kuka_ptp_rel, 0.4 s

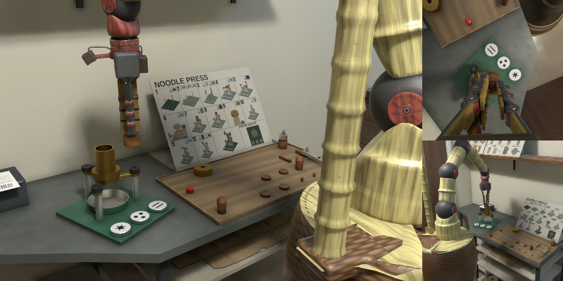R joints -35 17 26 86 -1 52 136, 524 339 1043, 0 -1 -100, -98 18 0, 13. Torso joints 264. Base. Camera -429 566 1372, 85 -39 -35, -41 -91 1

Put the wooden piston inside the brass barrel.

PTP_REL {A1 -1.37, A2 8.42, A3 -2.99, A4 -9.62, A5 -0.24, A6 4.09, A7 0.46}
GRIP(0.0)
